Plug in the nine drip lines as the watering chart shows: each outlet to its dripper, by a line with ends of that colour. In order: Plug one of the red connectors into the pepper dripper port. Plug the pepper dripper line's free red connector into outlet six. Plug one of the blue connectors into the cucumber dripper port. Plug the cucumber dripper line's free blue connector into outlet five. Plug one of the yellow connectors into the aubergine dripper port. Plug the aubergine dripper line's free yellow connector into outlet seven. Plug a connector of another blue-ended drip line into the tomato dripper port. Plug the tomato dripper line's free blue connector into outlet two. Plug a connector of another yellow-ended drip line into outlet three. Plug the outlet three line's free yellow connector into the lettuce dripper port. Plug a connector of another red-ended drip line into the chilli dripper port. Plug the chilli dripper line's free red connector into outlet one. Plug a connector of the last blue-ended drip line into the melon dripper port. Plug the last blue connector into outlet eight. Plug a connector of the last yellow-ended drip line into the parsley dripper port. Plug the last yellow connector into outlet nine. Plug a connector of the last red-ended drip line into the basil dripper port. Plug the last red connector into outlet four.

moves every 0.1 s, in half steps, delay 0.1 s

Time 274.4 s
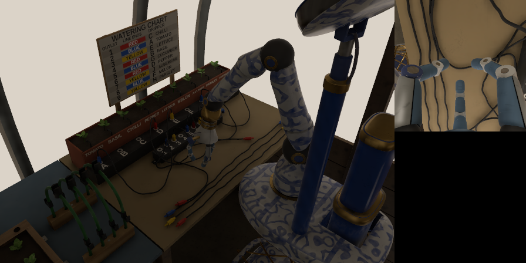C538 R500738508481596481474513596044t500470647i526515647m474515647e556618487

R486500464469548501500
R486500464469550498500
R486498464468552496500
R484498463466552495500
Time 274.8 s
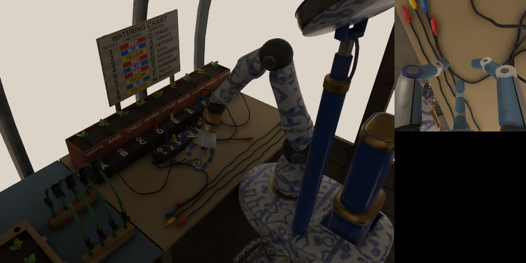C538 R497738500471591469512535593044t500470647i526515647m474515647e556618488

R484500463465552492500
R484502463465552489500
R483506461466550490500
R482516455471546490500
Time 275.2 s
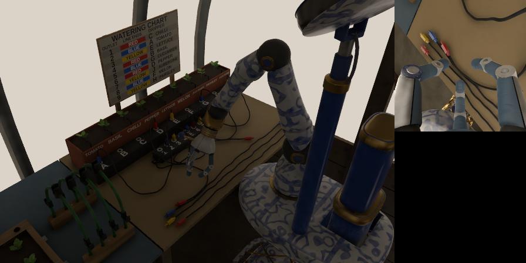C538 R493738491462584460549555568044t500470647i526515647m474515647e554619489

R481526452474538490500
R479532451480528491500e459518495
R481532457485520494500e458518492
R486526467490512497500
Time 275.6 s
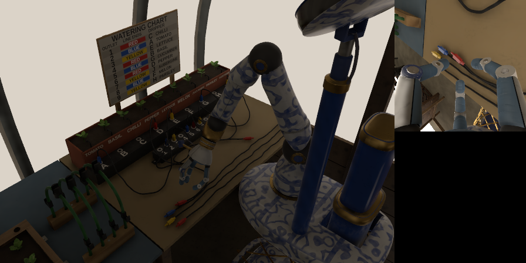C538 R488743481456579457570560538044t500470647i526515647m474515647e547621489

R491518479495506497500
R497508489
hold
R500500500
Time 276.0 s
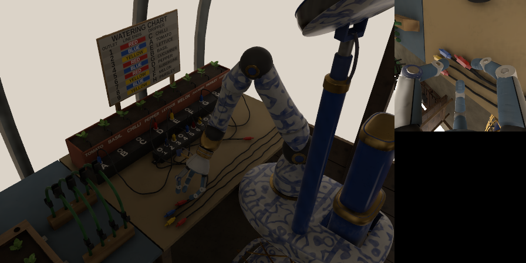C538 R486748476456578455574560531044t500470647i526515647m474515647e542624488

hold
hold
hold
R494504494t500505500i495497500m505498500
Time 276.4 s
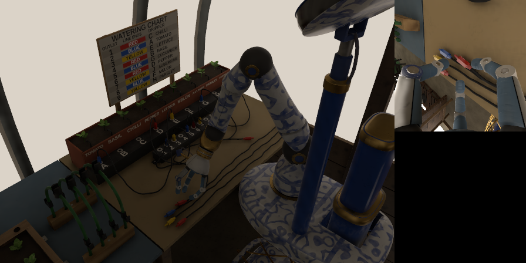C538 R486748476456578455574560531044t500470647i526515647m474515647e542624488

R487512486499498502500
R484522484499496502500t500505500i495497500m505498500
R485526487500496500500t500505500i495497500m504497500
R491522492t500505500i495497500m504497500
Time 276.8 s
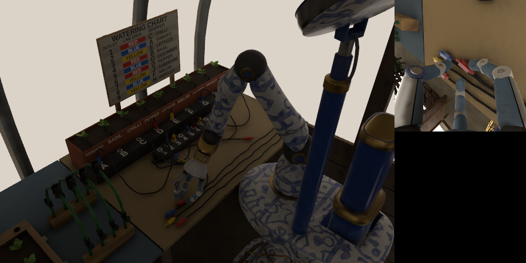C538 R483751473456577454573560532033t500475647i521512647m479513647e538626488

R499516497t500505500i495497500m504497500
R502508501t500505500i495497500m505497500
Rt500505500i495497500m505497500
R500500500t500505500i495497500m505497500
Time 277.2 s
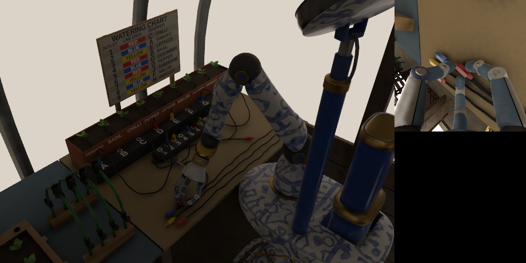C538 R483754472456577454573560533021t500481647i515509647m484509647e534629489

Rt500505500i494497500m505497500
Rt500505500i494497499m505497500
Rt500505500i499500499m501500499
Rt500505500
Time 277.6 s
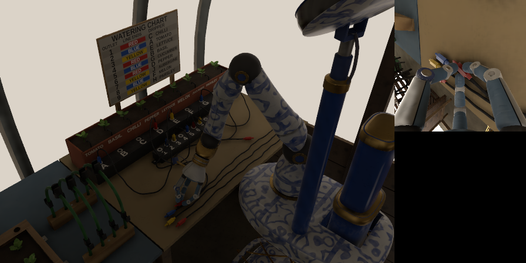C538 R483754472456577454573560533011t500488647i511506648m487506648e534629489

Rt500505500m500501499
Rt500505500
Rt500502499i496498499m504499499
Rt500504497i492496496m508496496
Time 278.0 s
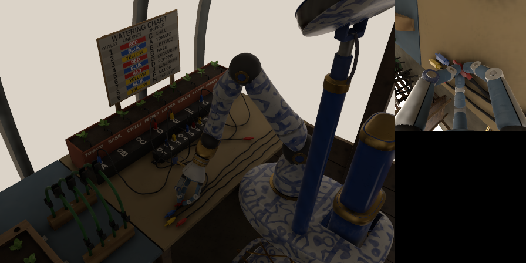C538 R483754472456577454573560533008t500493647i512507647m486507647e534629489

Rt500505497i491495496m509495496
R500498500t500504498
R500490500t500504498i491496496m509497496
R500478500t500504498i490496495m510497496
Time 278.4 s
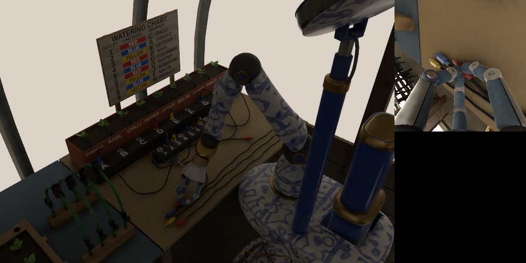C538 R483754472456577454573560533003t500496645i510505646m488505646e534629489

R500464500t500505497i489495494m511496495
R500454500t500506497i488494493m512495494
R502460501i487494492m513495493
R500472500t500507496i486493492m514494492
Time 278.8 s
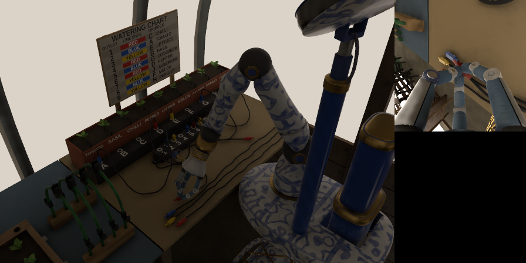C538 R483746472456577454573560533002t500496645i510504646m489504646e541624487

R500484500t500508495i485493491
R500494500i484492490m516493491
Rt500509495i483492489m517493490
Rt500509494i482491488m518492489
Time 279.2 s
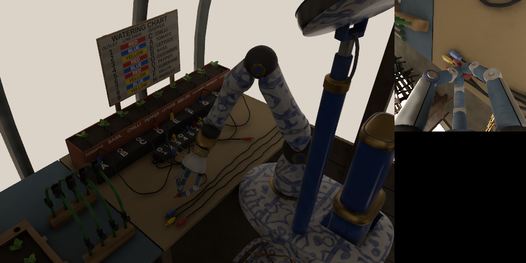C538 R483743472456577454573560533002t500497644i510504646m489504646e545622486

R497500501500498500500t500510494i481490488m519492488
R490502501503494502500t500511494i480490487m520491488
R480504503506492506500t500511493i479489486m521490487
R463508504509486508500t500512493i478489485m522490486
